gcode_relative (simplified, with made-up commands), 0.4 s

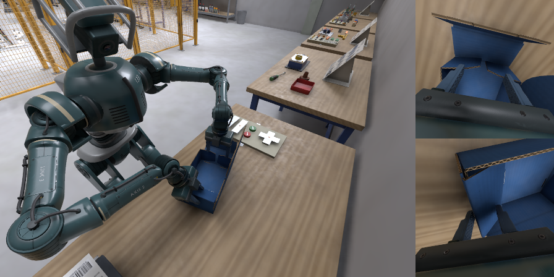R 463 -96 69, 38 29 -88, -17 96 24, 44. L 446 125 86, 1 1 -100, 100 4 1, 80. Base. Camera 632 -442 697, -29 69 -67, 90 43 5

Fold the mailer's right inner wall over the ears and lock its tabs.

T1 G91 G1 X7.7 Y4.0 Z-18.3 A-11.9 B-8.3 C-6.1 S43.9
T2 G91 G1 X0.0 Y0.0 Z0.0 A0.0 B0.0 C0.0 S80.1
